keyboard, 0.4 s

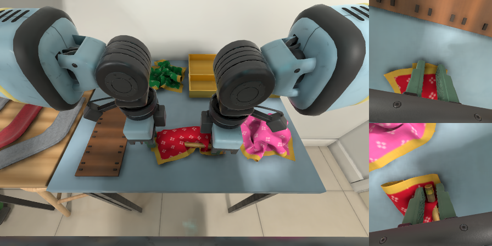R 77 344 178, 0 100 1, -6 1 -100, 20. L -84 347 199, 1 100 1, 0 -1 100, 20. Base. Head 0 54. Camera 362, 0 81 58, 100 0 0

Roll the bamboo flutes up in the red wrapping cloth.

R> f3
